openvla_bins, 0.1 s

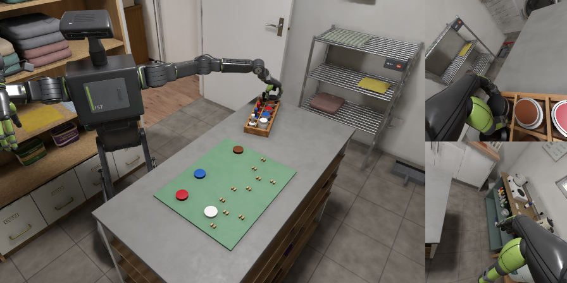R -597 -20 878, 0 78 62, 34 59 -74, 96, tips 15 -12 123, 21 106 124, 4 106 125, -13 107 122, -28 104 102. L 347 -253 1667, 1 78 62, -96 17 -20, 40, tips 16 -18 124, 23 -73 125, 7 -73 124, -10 -43 56, -22 -41 51. Base. Camera 908, 0 -78 -62

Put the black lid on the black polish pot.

129 127 128 128 128 128 255 128 128 128 128 128 128 128 128 128 128 128 128 128 128 128 129 127 128 128 128 128 68 128 130 128 128 128 128 128 128 128 128 128 128 128 128 128 128 128 128
